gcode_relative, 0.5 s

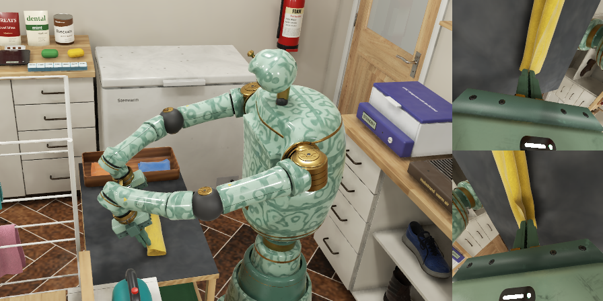R 499 -83 53, -45 -1 -89, 89 -4 -45, 2. L 515 114 51, -46 0 -89, -89 6 46, 2. Base. Camera 712 1371 1132, -28 -82 -50, -96 28 8

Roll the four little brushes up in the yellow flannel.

T1 G91 G1 X2.4 Y0.4 Z-3.9 A-0.2 B0.5 C0.0 S1.8
T2 G91 G1 X3.0 Y0.0 Z-5.4 A-0.2 B0.5 C0.0 S1.7
